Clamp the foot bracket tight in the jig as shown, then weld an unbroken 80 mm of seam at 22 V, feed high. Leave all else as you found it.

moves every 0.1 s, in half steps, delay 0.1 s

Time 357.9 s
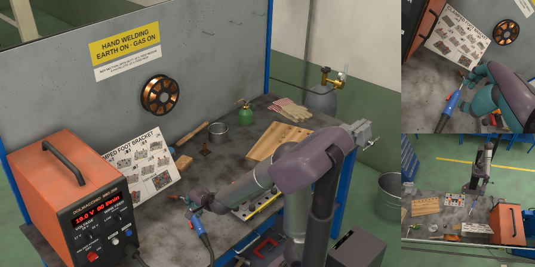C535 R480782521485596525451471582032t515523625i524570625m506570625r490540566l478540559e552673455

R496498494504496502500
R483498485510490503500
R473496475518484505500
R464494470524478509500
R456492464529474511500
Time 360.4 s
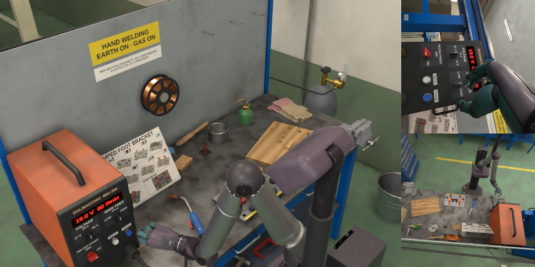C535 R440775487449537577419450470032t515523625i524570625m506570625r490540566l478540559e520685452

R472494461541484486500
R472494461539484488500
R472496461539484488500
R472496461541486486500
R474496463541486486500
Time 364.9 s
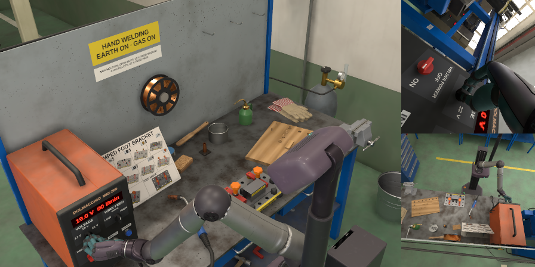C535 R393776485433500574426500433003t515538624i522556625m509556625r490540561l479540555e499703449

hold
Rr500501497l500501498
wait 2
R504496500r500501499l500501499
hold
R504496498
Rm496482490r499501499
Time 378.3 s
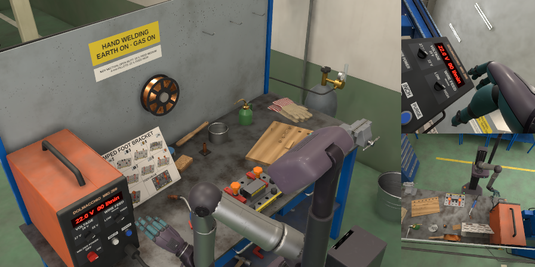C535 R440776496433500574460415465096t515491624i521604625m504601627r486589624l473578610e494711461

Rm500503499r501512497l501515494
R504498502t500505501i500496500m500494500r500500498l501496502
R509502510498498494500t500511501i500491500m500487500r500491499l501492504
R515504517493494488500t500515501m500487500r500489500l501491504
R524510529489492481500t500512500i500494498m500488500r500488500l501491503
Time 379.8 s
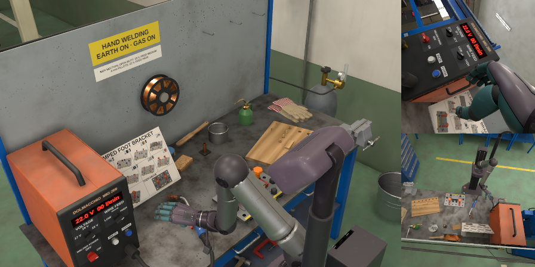C535 R455787517435556552427436477061t515510625i521586625m504585625r488586622l473589609e513693470

R537520556476486463500
R537520556476486461500
R537520556478486461500t500499500
R539522556478486461500
R537522556478486461500
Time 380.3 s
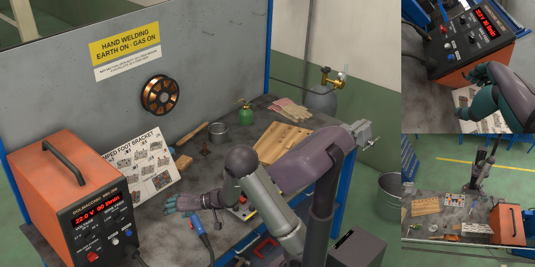C535 R463793528449580533414454478063t515508625i521586625m504586625r488586622l473589609e520689475

R537524556478488461500
R535524556478488463500e480526531
R535524556478486463500
R535524554476486463500
R535528552476486461500
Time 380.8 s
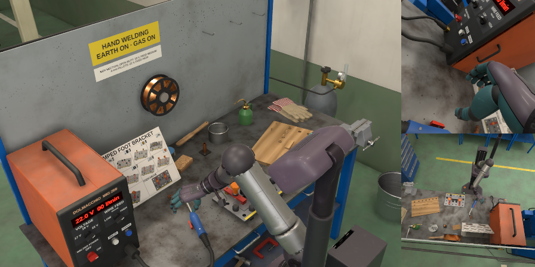C535 R471799540472595515406476474063t515508625i521586625m504586625r488586622l473589609e519693481

R531530548476486461500
R526536545478486461500
R524542539480488465500
R522562533487492475500
R519576525
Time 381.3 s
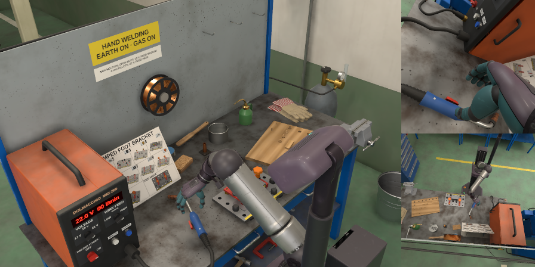C535 R478807549499600496406497467063t515508625i521586625m504586625r488586622l473589609e511705491

R515576515
R508562508
R504536502
R502516500
hold
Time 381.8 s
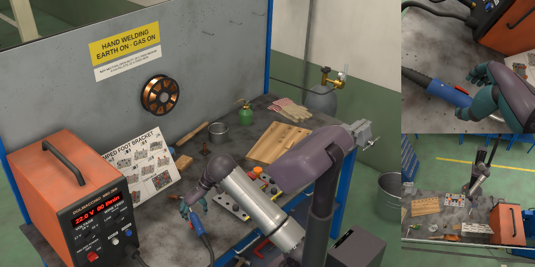C535 R480820552502600494406500466063t515508625i521586625m504586625r488586622l473589609e508715499

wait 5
R500500500
hold
hold
R502498498
hold
hold
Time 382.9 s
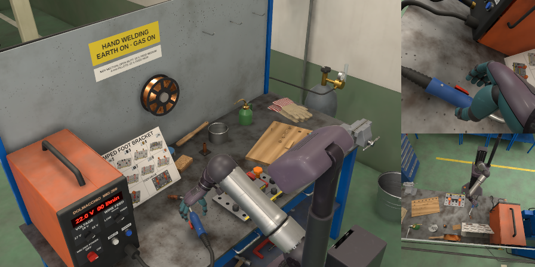C535 R479821552502600495406500466063t515508625i521586625m504586625r488586622l473589609e508715499

R502514498
R502530496500498500500r500499500l500498500
R504546496t500504500i500497500m500499500
R504550496t500501500i500498500
R504548498t500505500i500497500m500498500
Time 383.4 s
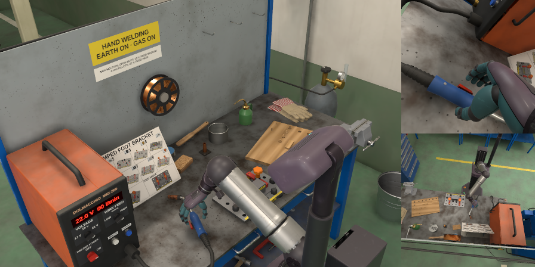C535 R479826551502600494406500465061t515509625i521584625m504585625r488585622l473586609e507718500

R502542498t500499500i501500500m500499500
R500528500t500499500i500501500
Ri500501500
hold
hold
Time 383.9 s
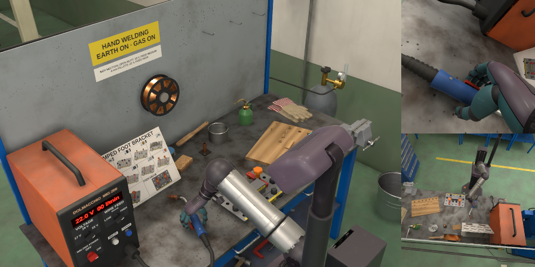C535 R479833551502600494406500465060t515509625i521584625m504584625r488585622l473586609e506723503

Rt500504500i500495500m500495500r500495500l500495500
hold
R502498502i500495500m500495500r500495500l500496500
Rt500504500i500495500m500495500r500495500l500496500
R500500504t500504500i500495500m500495500r500495500l500496500
Rt500504500i500500499m500495500r500495500l500496500
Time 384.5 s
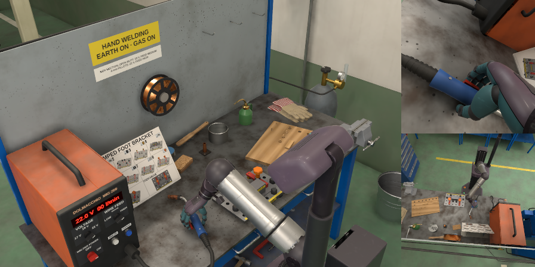C535 R479833552502600495406500465048t515515625i521578626m504577625r488578622l473579609e506723503

Rt500504500i500501500m500501500r500495500l500496500
R504498498t500505500r500495500l500496500
Rt500504499i500498500m500498499
R504494496t501516497i500491499m500493499r500497499
R502480498t502527493i500485498m500490498r500495499
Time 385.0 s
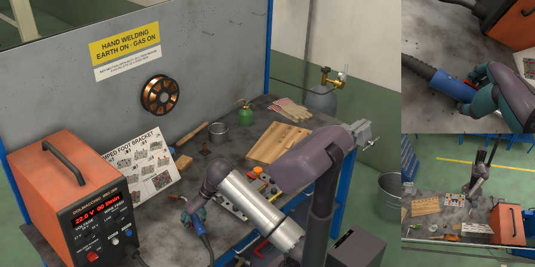C535 R479833552502600495406500465043t515519624i521578625m504576625r488573622l473574609e506723503

R502462498t503530491i499485497m500491498r500495499
R502444498t503529491i499483497m500489498r500495499l500497500
R508434496498500500500i499482496m500488497l500496500
R515428489494500498500t502527491r501495499
R525430481490500497500t502528491
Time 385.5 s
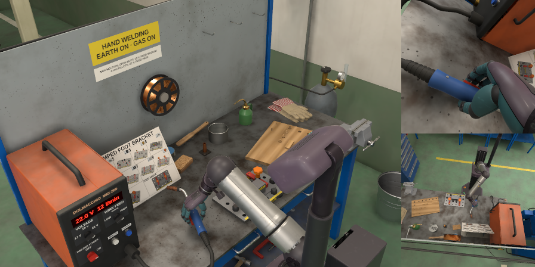C535 R480825551502600494406500465035t516524624i521575626m504573625r487569621l473570609e507718500

R534434470484500495500
R542440464482500493500
R550444459480500491500
R550446459478500491500
R550446457478500491500i500481495m501494498r500499500
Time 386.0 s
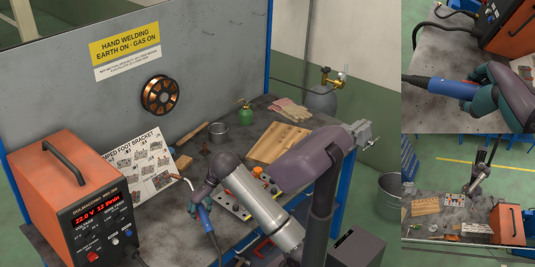C535 R488812544506598483406500465031t514526623i521575626m503569624r488566620l473570609e510710496

R550448457478500491500t504527491i500477495m501493499l500499500
R552448457478500491500i499477494m501495499r500499500l500497500
R550448459478500493500
R542452466482500493500t507527491m500496499r500499500
R535460472484500493500
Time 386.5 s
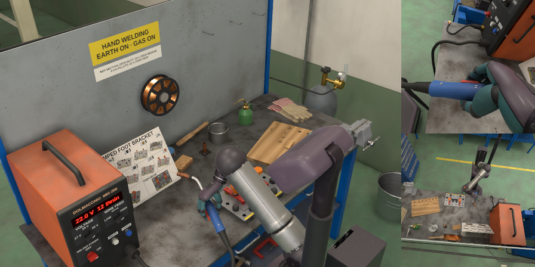C535 R498802534511594468406499466029t512527623i521575626m504566624r488564620l473567609e514703493

R521474481
hold
hold
hold
hold
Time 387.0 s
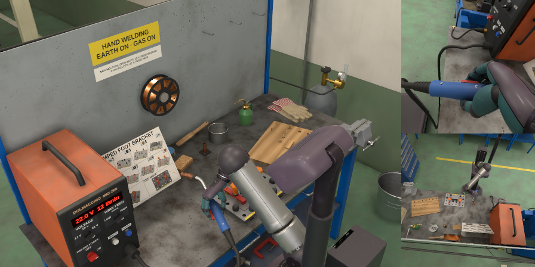C535 R502798531513592464406500466029t513527624i520575626m504566625r488564620l473567609e516701492

R502494500494500498500
Rt508527491i500476494r500499500
hold
hold
R510492497492504496500
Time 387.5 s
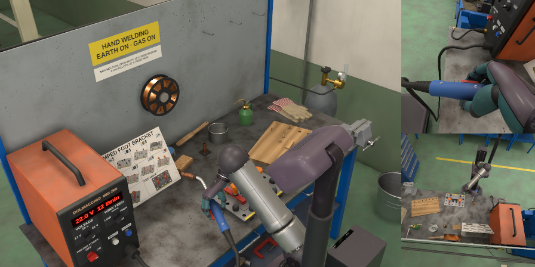C535 R502798531513592463406500466029t514527624i521576626m504566625r488563620l473567609e516701492

R518490493488508493500
R528488491479514489500
R533488486475520485500
R539486486469524484500
R541486484467528482500t508528490r500499500
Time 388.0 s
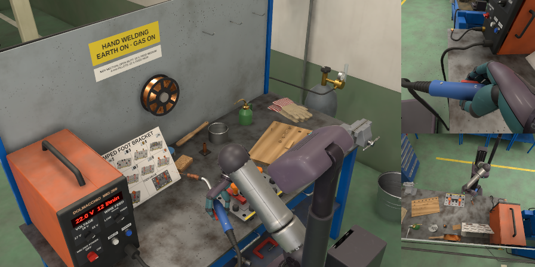C535 R506797529515587453403503474029t513527624i521575626m504566625r488563620l473567609e517701493

R543486484465528482500
R543486482465528480500
R541486484465528480500
R543486484463530480500
R549484479461530480500t510528490r500499500
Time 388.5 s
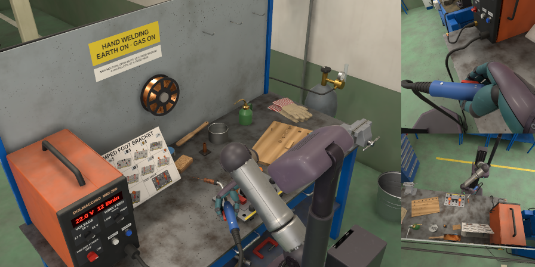C535 R515795525513573433401512494029t512527624i521576626m503566625r488562620l473567609e518703497

R555484475461530482500
R561482475461530482500e527498525
R563482473461528482500t511528490r499501500e541490526
R559482475461528482500e549486527
R555484477459528482500e547490528
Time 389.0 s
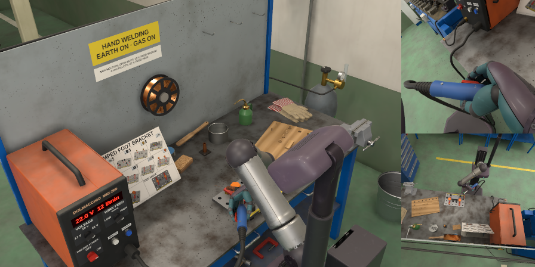C535 R527792519504554416404526512029t512526624i520576626m503566625r488562620l472567609e523702501

R549488481459528482500e536498528
R543494484459528482500e536502530
R535498488461526484500t512528490m501497499r500499500e532506530
R528502495467524488500
R518510507474516491500
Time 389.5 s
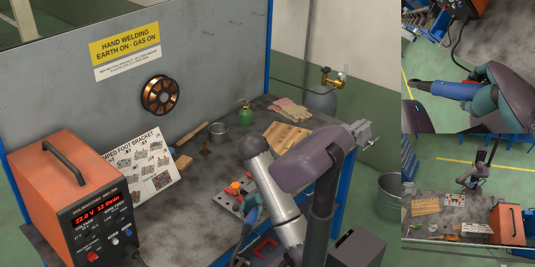C535 R536790516491534407412542524029t513526624i520576626m504565625r487562620l472567609e532701506

R509520516482508497500i500475493m500498499r500501501
R503516516
hold
Rr500502500
hold
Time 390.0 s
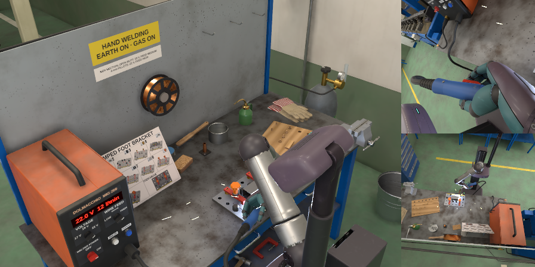C535 R537793518487529405415546526029t514527624i519577625m503565624r487562621l472567609e534705511

hold
Rt511527490r501498499
hold
R500496496
hold
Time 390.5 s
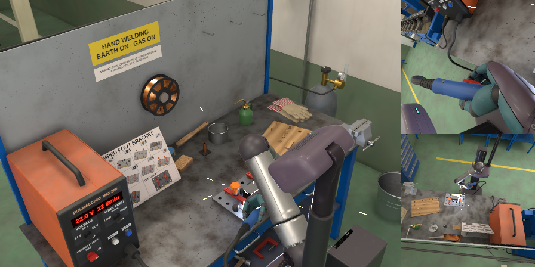C535 R537793518487529405415546526029t514527624i519577625m503565624r488562620l472567609e534705511

hold
hold
R496508508490500505500
R491520520490500507500
R486530531488500507500e514530533
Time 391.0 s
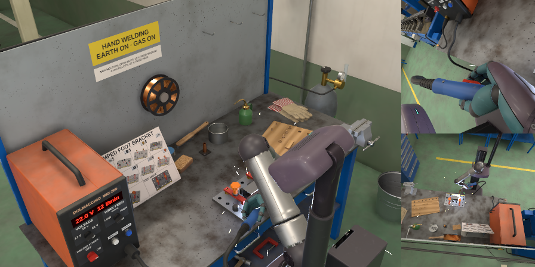C535 R536794519487529405415546525029t514527624i519577625m503565624r488562620l472567609e534705511

R482532535488500507500e524530535
R484530533e522530533
R485528529488500505500
R489520519
R491512511
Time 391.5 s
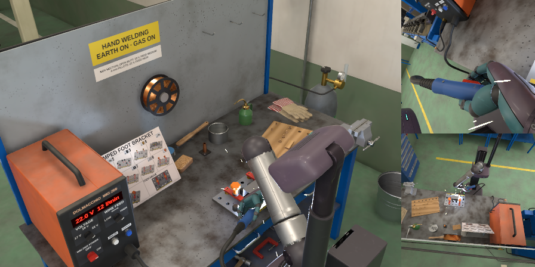C535 R533801526487526404413544523029t515527624i519577625m503565624r488562620l472567609e537712518

R490506505t509527490m500499500r500499500
R490506503
R490506501
R490506503
R490506503r499501501
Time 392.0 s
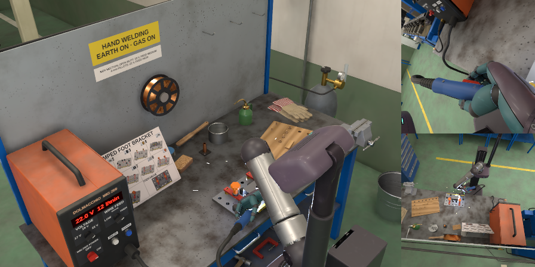C535 R531803527487526404413544523030t515527624i519577625m503565624r488561620l473567609e536715520

R492508504
hold
R498502502t507527490r500502500
hold
hold
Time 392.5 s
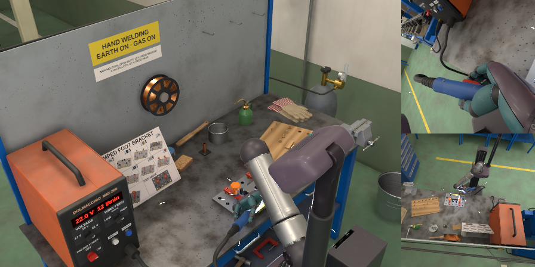C535 R529805528487527405414545525030t515527624i518578625m503565624r487563621l473567609e535716520

Ri502474494r500498499
hold
hold
hold
hold
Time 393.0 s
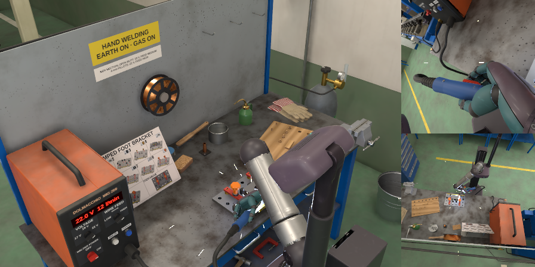C535 R529805528487527405414545525030t515527624i519578625m503565624r487562620l473567609e535716520

hold
hold
Rt506527490i501475494
hold
hold
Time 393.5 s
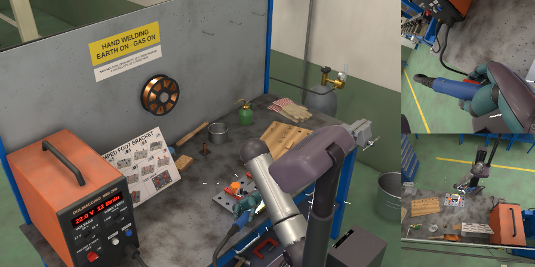C535 R529805528487527405414545525030t515527624i519578625m503565624r487562620l473567609e535716520

Ri502473493
hold
Ri502474494
Ri501476494
hold
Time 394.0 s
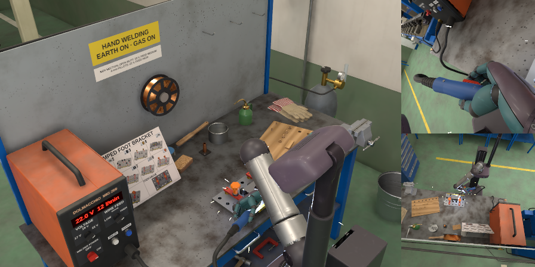C535 R529805528487527405414545525030t515527624i519578625m503565624r487562620l473567609e535716520

Rt506527490i501473494
hold
hold
hold
hold
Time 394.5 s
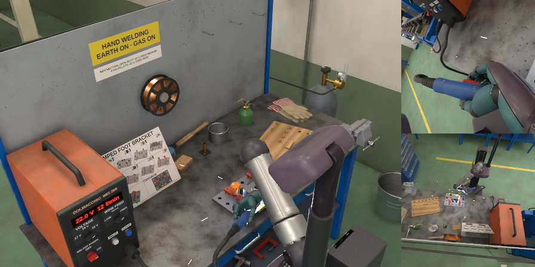C535 R529805528487526404414545524030t514527624i519578625m503565625r487562620l473567609e535716520

hold
R500496498
hold
hold
hold
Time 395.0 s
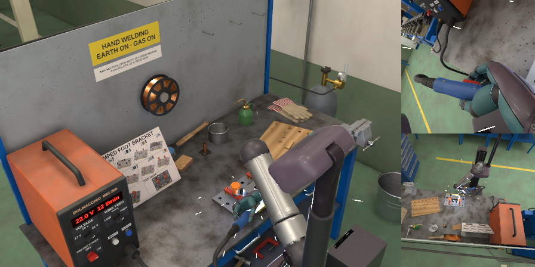C535 R529805528487526404414545524030t514527624i519578625m503565625r487562620l473567609e535716520

hold
hold
hold
hold
hold
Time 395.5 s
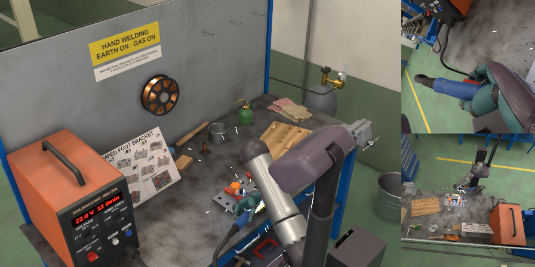C535 R529805528487526404414545524030t514527624i519578625m503565625r487562620l473567609e535716520

hold
hold
hold
hold
hold
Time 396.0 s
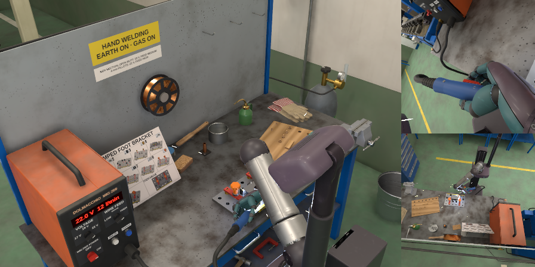C535 R529805528487526404414545524030t514527624i519578625m503565625r487562620l473567609e535716520

hold
Rm500500501
hold
hold
hold
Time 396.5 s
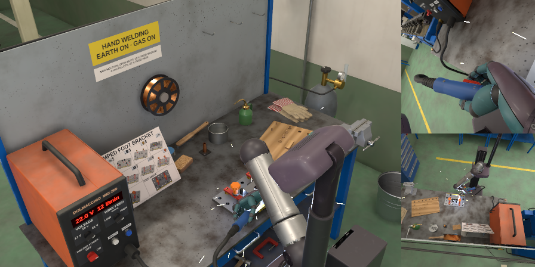C535 R529805528487526404414545524030t514527624i519578625m503566626r487562620l473567609e535716520

hold
hold
hold
Rt507526491i502473494m500498499
hold
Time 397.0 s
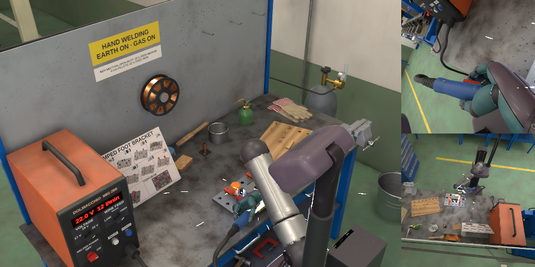C535 R529805528487526404414545524030t514527624i519578625m503566626r487562620l473567609e535716520

hold
R500496498492500504500
hold
hold
hold
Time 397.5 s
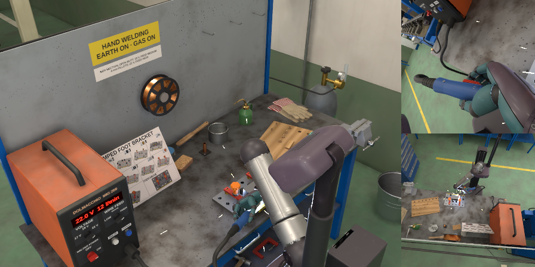C535 R529805528487527405414544524030t514527624i519578625m503565625r487562620l473567609e535716520

hold
hold
hold
hold
R502496498
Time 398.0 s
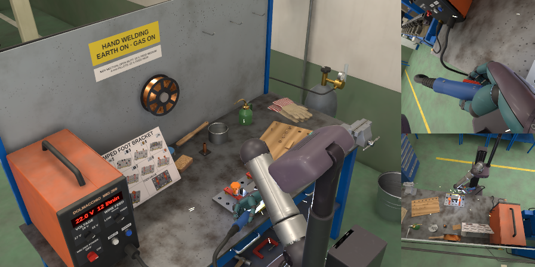C535 R529805528486526405414544524030t514527624i519578625m503565625r487562620l473567609e535716520

R504496500
R504496502
R504496502
R504496504
R506496504
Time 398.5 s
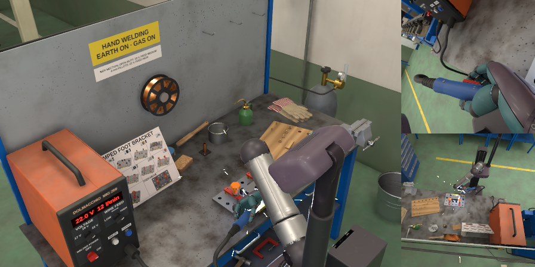C535 R530805529487526404414544524030t514527624i519578625m503565625r487562620l473567609e536717520

R506496504
hold
R504496502
R504496504
R504496504
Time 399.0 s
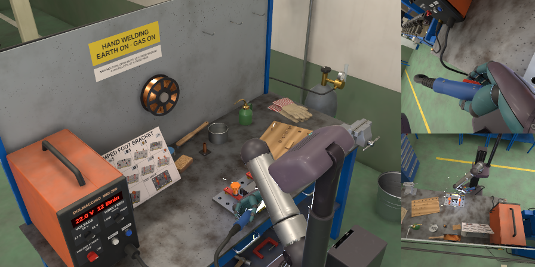C535 R531805529487526404414544524030t514527624i519578625m503565625r487562620l473567609e536717521

R504496504
R504496502
R504496504
R504496504
R504496504
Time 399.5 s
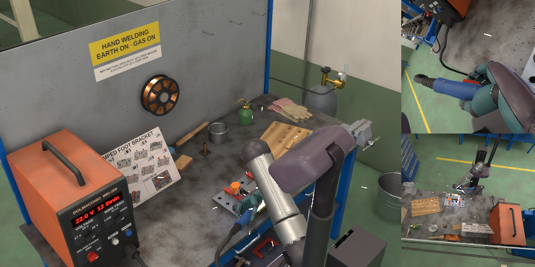C535 R531805530486526405414544524030t514527624i519578625m503565625r487562620l473567609e537717521

R504496502
R504496502
R504496504
R506496504
R506496504
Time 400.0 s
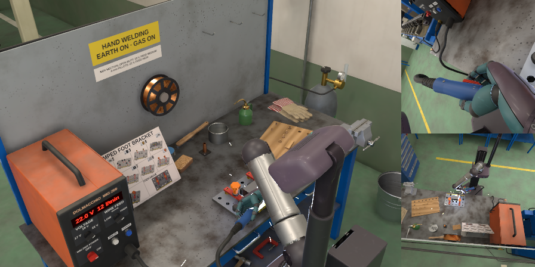C535 R532805531486526405414544524030t514527624i519578625m503565625r487562620l473567609e537718522

hold
R504496504
hold
R504496504
R504496504
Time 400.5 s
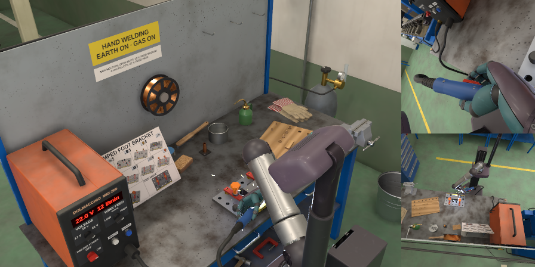C535 R533805532486526405414544524030t514527624i519578625m503565625r487562620l473567609e538718522

R506496504
hold
R504498502
R504498502
R504496504
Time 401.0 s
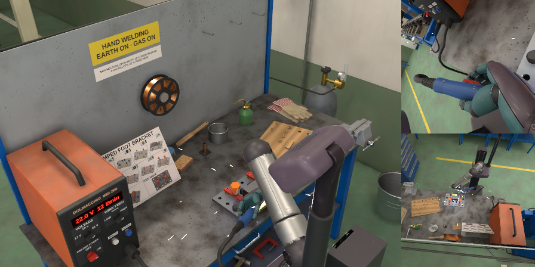C535 R534805533486526405414544525030t514527624i519578625m503565625r487562620l473567609e538719523

R504496504
R504496504e512502505
R504496502e518498505
R504496504e522496505
R506496504e522500507
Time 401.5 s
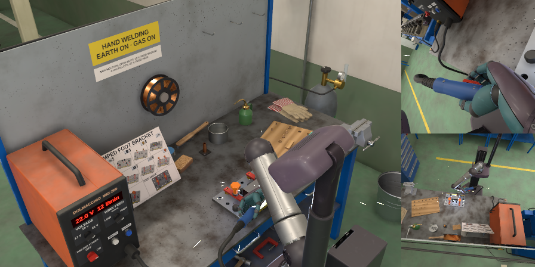C535 R535805533486527405414544525030t514527624i519578625m503565625r487562620l473567609e540718523

R506496504e516502505
R504496504e510504505
R504496504
R504496504
hold
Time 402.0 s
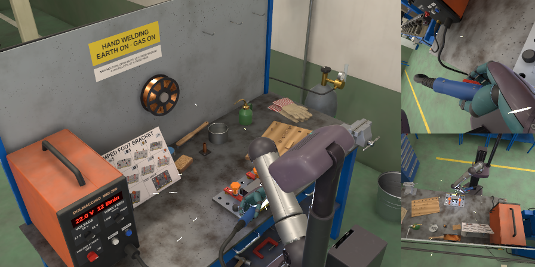C535 R536805534486526405414544525030t514527624i519578625m503565625r487562620l473567609e543718524

R504498504
R504498504
R506496504
R504496502
R504496502
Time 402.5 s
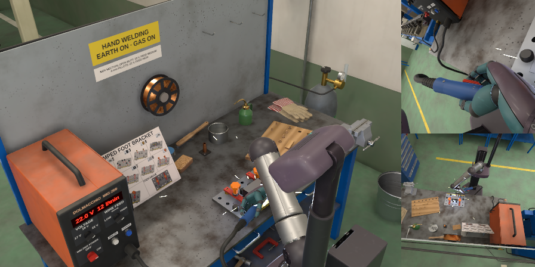C535 R537805535486527405414544525030t514527624i519578625m503565625r487562620l473567609e543718524

hold
hold
hold
R502496502
hold
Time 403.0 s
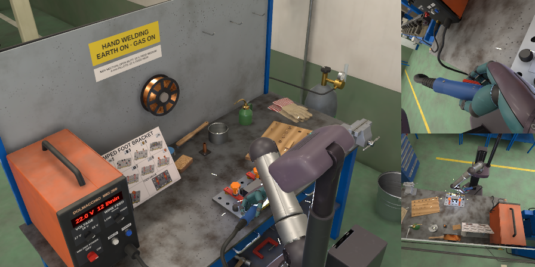C535 R537805536486526405414544525030t514527624i519578625m503565625r487562620l473567609e544719524

R504498504
R504498504t508526491m500500499
R504498504
R504496504
R504496504
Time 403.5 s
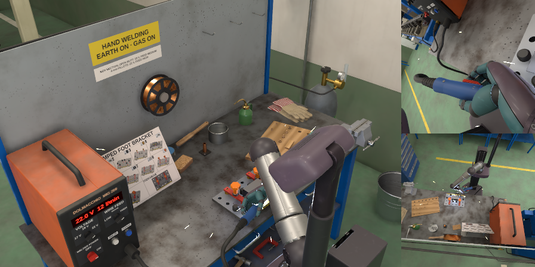C535 R538806536486527405414544525031t514526624i520578625m503565624r487562620l473567609e544719525

R506496504
hold
R504496502
R504496502
R504496504
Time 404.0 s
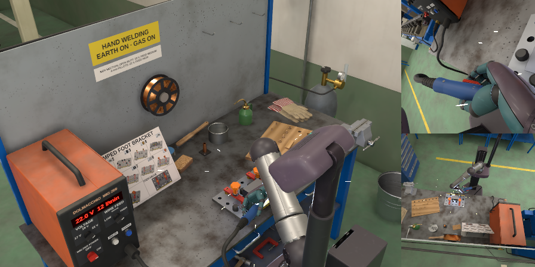C535 R538806537486527405414544525031t514526624i520578625m503565624r487562620l473567609e544719525

R504496504
R504496504
R504496504
R504496504
R504496504
